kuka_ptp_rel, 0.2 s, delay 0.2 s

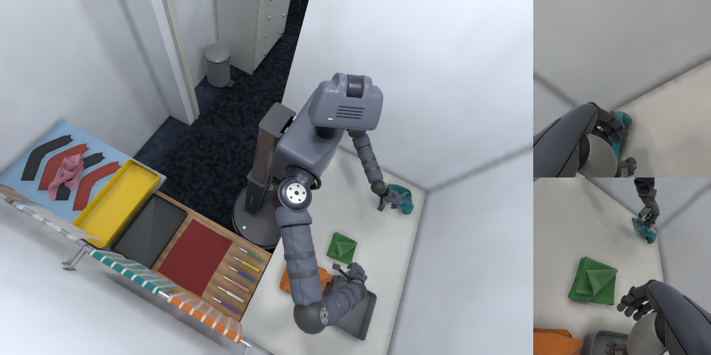R joints 84 53 -124 95 109 -24 -51, 479 -234 953, 2 -11 -99, 28 95 -10, 44, tips 15 17 124, 21 76 125, 4 77 125, -12 77 121, -28 79 109. L joints 21 31 -50 87 -15 -59 79, 574 231 888, 24 8 -97, -92 -31 -26, 28, tips 15 -25 125, 21 -69 125, 4 -68 125, -12 -68 122, -27 -71 109. Torso joints 889. Base. Camera 48 -497 2085, -10 38 -92, 85 51 12

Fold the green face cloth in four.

R: PTP_REL {A1 -4.45, A2 -2.12, A3 4.29, A4 1.07, A5 -19.68, A6 -2.18, A7 25.03}
R: GRIP(44.4)
L: PTP_REL {A1 0.01, A2 -0.07, A3 -0.01, A4 -0.24, A5 -0.05, A6 0.17, A7 0.07}
L: GRIP(28.3)
SET_torso({t1 0.8})
